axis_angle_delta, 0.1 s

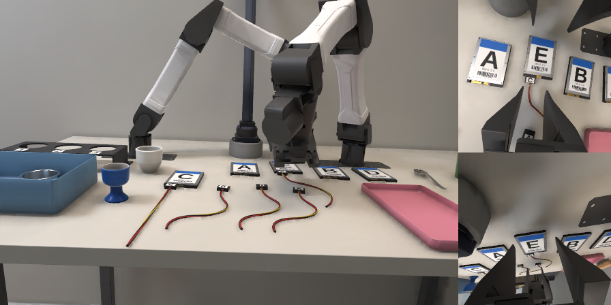R 72 103 43, 45 3 -89, -5 100 1, 75. L 216 84 51, -48 7 -88, 4 100 5, 40. Camera 938 -71 224, -97 2 -23, 1 100 4

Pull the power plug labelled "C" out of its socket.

right position: 0.0 0.1 -0.2; rotation: 0.83 0.48 -0.28 0.2
left position: -0.2 -0.1 -0.5; rotation: -0.50 -0.29 0.82 0.4; gripper: 4.0
